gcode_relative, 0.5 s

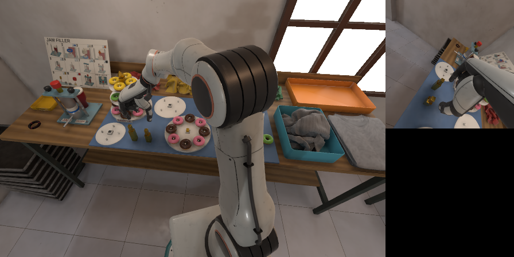R 607 253 158, -1 -1 -100, 37 93 -1, 50, tips 21 18 177, 22 115 179, 9 62 105, -14 57 94, -30 56 84. Base. Camera 17 139 725, 63 -15 -76, -23 -97 0

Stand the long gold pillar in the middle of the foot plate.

G91 G1 X-0.1 Y44.7 Z-8.2 A-0.1 B0.0 C1.5 S49.5
